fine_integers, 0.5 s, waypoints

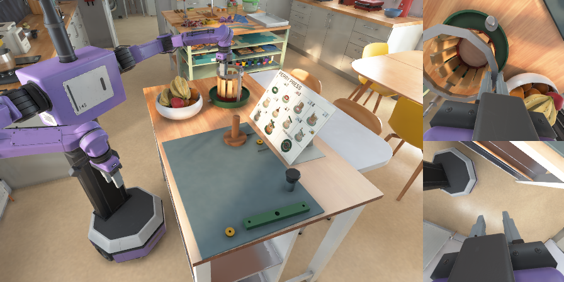R 441 -213 1033, 0 8 -100, 100 0 0, 38. L 418 632 1104, 0 -1 -100, -6 -100 1, 12. Base. Camera 1029 -518 1674, -40 66 -64, 86 51 -1
44068,-21275,103303,-21855,-21791,-901,3800,41814,63206,110413,31338,-928,-16,1199,0,0,0

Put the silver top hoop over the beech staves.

44048,-21333,103283,-21853,-21791,-904,3800,41732,63139,109509,31376,-1126,-34,0,-11,0,4
